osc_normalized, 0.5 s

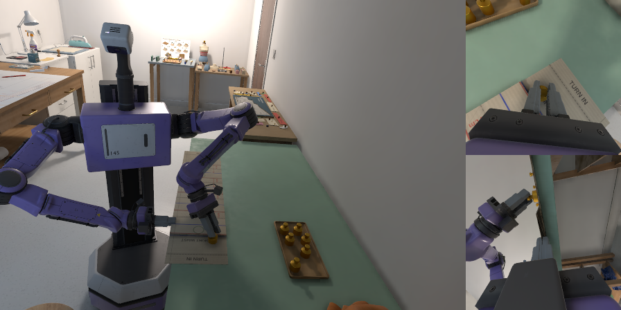R 413 118 7, 30 95 0, 1 0 -100, 0. L 543 234 47, 53 30 -79, 50 -87 0, 17. Base. Camera 1222 -43 715, -81 37 -45, 37 92 11

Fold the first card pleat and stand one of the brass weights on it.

[0.001, 0.001, -0.004, 0.000, 0.000, 0.000, 1.00, -0.211, -0.120, 0.050, 0.000, 0.000, 0.000, 1.00, 0.000, 0.000, 0.000]
